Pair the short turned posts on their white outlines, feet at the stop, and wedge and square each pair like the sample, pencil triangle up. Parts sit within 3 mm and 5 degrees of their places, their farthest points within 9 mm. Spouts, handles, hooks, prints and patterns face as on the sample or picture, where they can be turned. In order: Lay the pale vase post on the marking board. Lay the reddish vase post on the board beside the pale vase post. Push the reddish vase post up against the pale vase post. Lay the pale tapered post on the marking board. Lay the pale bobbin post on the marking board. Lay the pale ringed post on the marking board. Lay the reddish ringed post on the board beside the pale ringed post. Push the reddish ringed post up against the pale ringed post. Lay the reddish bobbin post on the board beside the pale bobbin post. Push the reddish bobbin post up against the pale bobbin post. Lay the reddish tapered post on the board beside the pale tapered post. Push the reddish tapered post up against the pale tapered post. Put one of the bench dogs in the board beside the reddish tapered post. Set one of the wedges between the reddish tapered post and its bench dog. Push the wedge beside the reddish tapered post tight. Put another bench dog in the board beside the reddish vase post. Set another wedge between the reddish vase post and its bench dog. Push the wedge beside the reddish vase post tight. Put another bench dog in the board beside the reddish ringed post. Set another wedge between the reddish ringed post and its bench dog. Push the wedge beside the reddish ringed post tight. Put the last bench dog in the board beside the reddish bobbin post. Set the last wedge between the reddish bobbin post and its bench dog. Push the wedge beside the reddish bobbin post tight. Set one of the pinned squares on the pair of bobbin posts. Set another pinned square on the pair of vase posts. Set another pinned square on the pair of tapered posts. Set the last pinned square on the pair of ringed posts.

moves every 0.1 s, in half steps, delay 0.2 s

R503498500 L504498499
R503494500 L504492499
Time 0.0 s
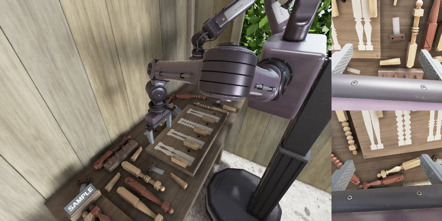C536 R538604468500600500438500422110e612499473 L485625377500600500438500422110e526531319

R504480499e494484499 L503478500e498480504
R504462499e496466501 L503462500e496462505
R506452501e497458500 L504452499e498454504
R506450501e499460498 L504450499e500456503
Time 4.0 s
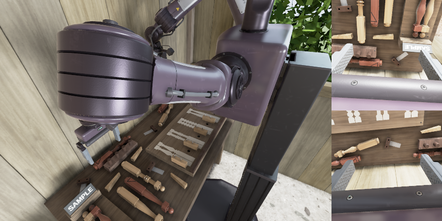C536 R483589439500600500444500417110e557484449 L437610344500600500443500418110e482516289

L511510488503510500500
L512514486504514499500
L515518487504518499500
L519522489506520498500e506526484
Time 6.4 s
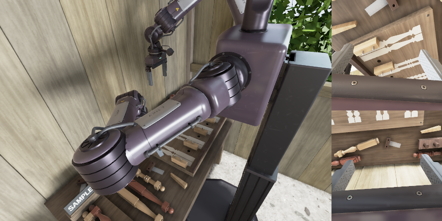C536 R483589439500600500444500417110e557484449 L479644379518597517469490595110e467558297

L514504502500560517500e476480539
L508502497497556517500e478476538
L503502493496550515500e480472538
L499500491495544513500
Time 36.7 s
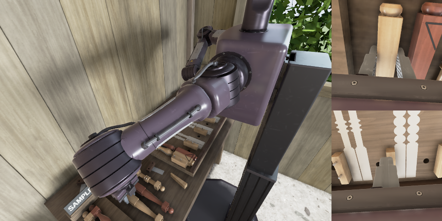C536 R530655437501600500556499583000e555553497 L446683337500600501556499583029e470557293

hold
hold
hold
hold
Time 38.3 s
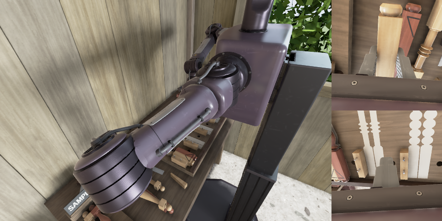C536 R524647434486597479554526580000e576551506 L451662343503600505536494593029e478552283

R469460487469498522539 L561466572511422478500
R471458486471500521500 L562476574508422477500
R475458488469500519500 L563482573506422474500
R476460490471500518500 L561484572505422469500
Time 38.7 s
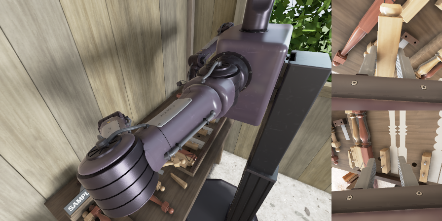C536 R517638431471586457547552571050e591552507 L464651358511598517479486597029e478551284

R481470494479500515500 L561484572504424468500
R489480495487500509500 L561484572501424467500
R496490498493500505500 L562484571499426464500e474502526
L561484569500428461500
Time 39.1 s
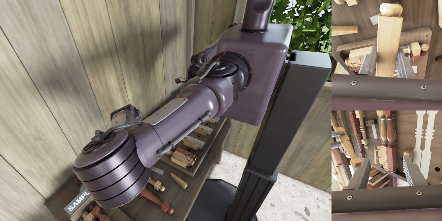C536 R511631430461572443540569560054e598553507 L477648375519594529426495567029e473553288

L560482571498428460500
L562482571496430456500
L562482571493432456500
L560484571492432454500
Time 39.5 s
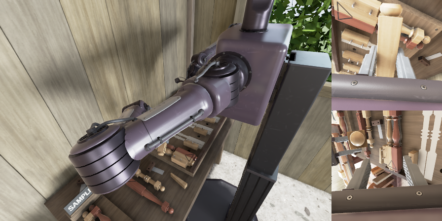C536 R511630429461571441539571559054e599553507 L491645391528587540404522518029e468555295

L560484571491434450500e477522543
L560482568490436448500e478522545
Re496496501 L556482566490442451500
L551484559491448455500
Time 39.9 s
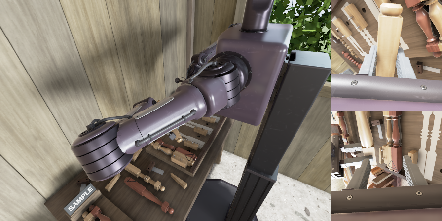C536 R511630429461571441539571559054e599554507 L504642407535579550422554469029e463560304

L538488544493462466500
L524492524495478476500
L511494509498490490500
L504496502500496497500
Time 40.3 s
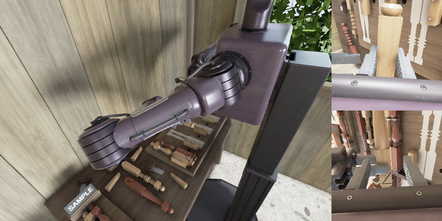C536 R511630430461571441539571559054e598553507 L514639418539571558456570443029e461566311

hold
L500500497
hold
hold
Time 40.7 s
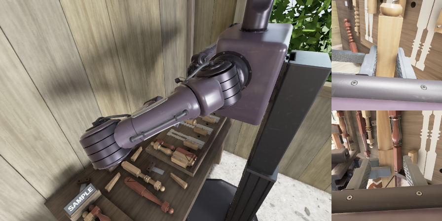C536 R511630429461571441539571559054e598553507 L514638419540570559461571442029e461566311

R502500496 L500500497
hold
L500500497
hold
hold
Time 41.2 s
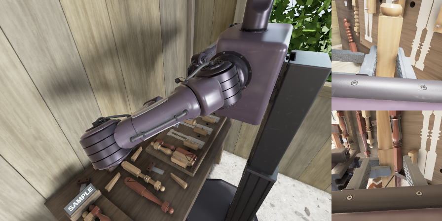C536 R511630429461571441539571559054e598553507 L514639419540570559461571442029e461566311

hold
R495508489
R488520479
R484528474502500499500
R484528474
R487526475
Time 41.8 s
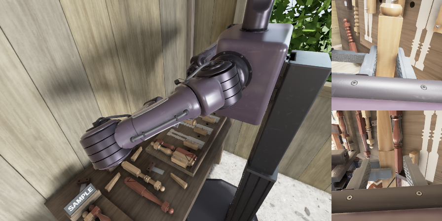C536 R509633426461571441539571559054e592555507 L514639419540571559461571442029e461566311

R491520480
R495512489
hold
hold
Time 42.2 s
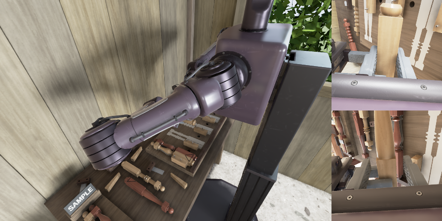C536 R506639422461571442539570560054e586559506 L514639419540570559461571442029e461566311

R503498500500500500460
R503498500500500500460
R502498499500500500460
hold
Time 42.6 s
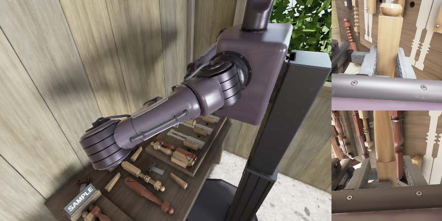C536 R506639422461571442539570560054e586559506 L514639419540570559461571442029e461566311

hold
R502498499500500500460
R502498499500500500470
hold
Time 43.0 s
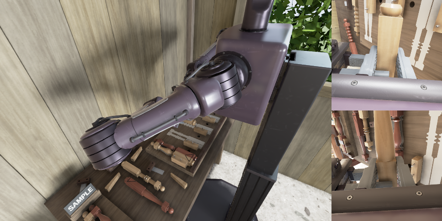C536 R506639422461571442539570560029e586559506 L514639419540570559461571442029e461566311

hold
hold
hold
hold
L502500499500500500521
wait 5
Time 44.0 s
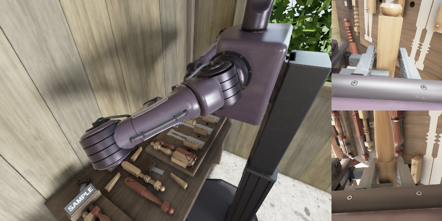C536 R506639422461571442539570560029e586559506 L514639419540570559461571442050e461566311

L502494496
L498488490
L490480483
L486472476
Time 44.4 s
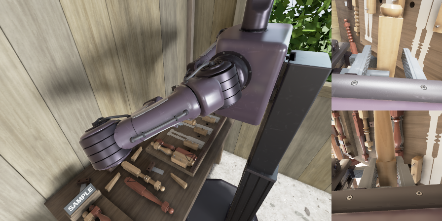C536 R506639422461571442539570559029e586559506 L514638418540570559461571442050e461565310

L484470474
L489476481
L495486489
R503500500 L499494496
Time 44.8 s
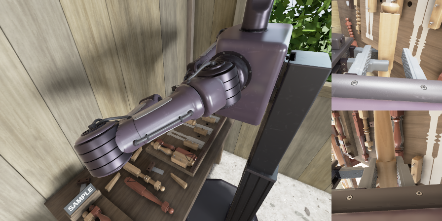C536 R506639422461571442539570560029e586559506 L510632413540570559461571442050e464561303

L502498499
hold
hold
R512502506504500499500e502488503 L495490493501508509500
R524506520509500496500 L484484487504518519500
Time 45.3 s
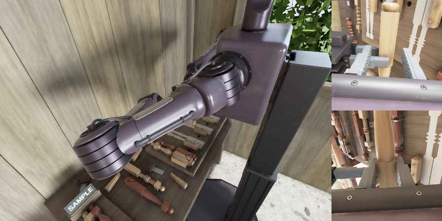C536 R506639422461571442540570559029e586559506 L510631413540570559461571442050e464560302

R541510537513500491500 L468486479509534533500
R559518552520500486500 L452492470511552546497
R573524566525500483500 L444498466512560552500
R583526576529500479500 L443502464510564552500
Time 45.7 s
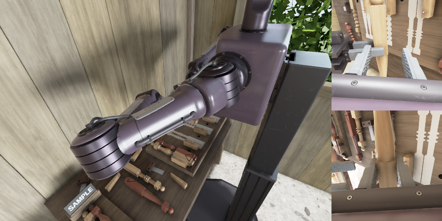C536 R512641428465578448543563565029e592555507 L504629409537575555437564455050e465556300

R586526581532502480500 L442502463509566550500e497476502
R586526581532502480500 L443502464507568549500
R588528580531500478500 L444502462506570547500
R588530580529500479500e538488495 L442502463505572545500
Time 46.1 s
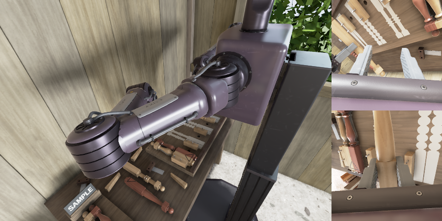C536 R530647445477591467551540576029e604552506 L491629402530584544406534500047e465552298

R585536579531500481500e536500492 L442502463503574542500
R581542577531500481500e527512490 L442502463500576539500
R569552564525500483500e514516495 L442500463499578537500
R552558549518500487500e498518497 L442500463500578534500
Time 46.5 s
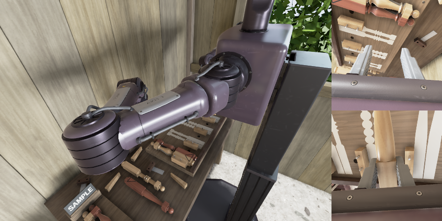C536 R547653460489598486555518582029e611551505 L479630394523591534411505546047e465550298

R531552530511500492500e491520501 L442500463497578531500
R512536511 L442500463495578531500
R506518501 L442500463492580527500
L442500463490582524500e489484515
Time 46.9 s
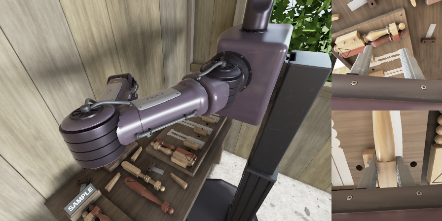C536 R558666472500600500556500583029e612556504 L464630385514597520461487591047e464547300

L445502463491580521500e492482516
L447504464490574517500e493478517
L462508473491556511500e493482517
L476508483493536507500
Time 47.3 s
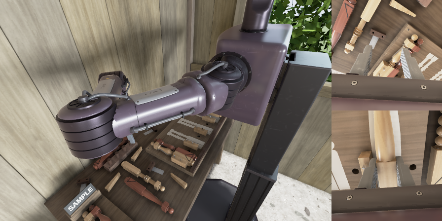C536 R559667472500600500556500583029e612556504 L451630377505600508523491597047e463543303

L489506491496518505500
hold
hold
hold
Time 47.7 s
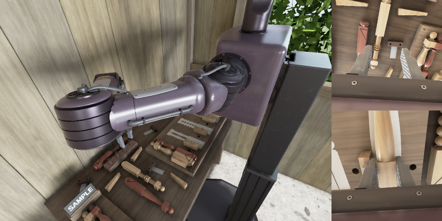C536 R559667472500600500556500583029e613556504 L446632374501600502545497589047e462542304

hold
hold
R500508497502500499500
R499518496
R500526497
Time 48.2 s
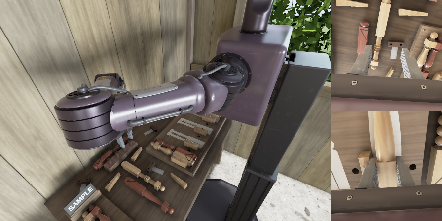C536 R559668472500600500556500583029e612557504 L446632374501600502545497589047e462542304

R502528499
R502526499
R502520499501500502510
R502510499500500500505
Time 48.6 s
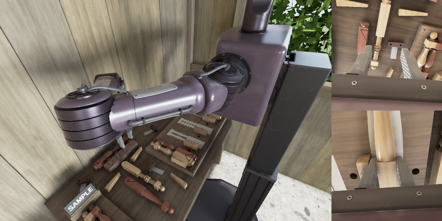C536 R558674471500600501556499583029e608559505 L446632374501600502545497589047e462542304

R502502499500500500500
hold
R500500497
hold
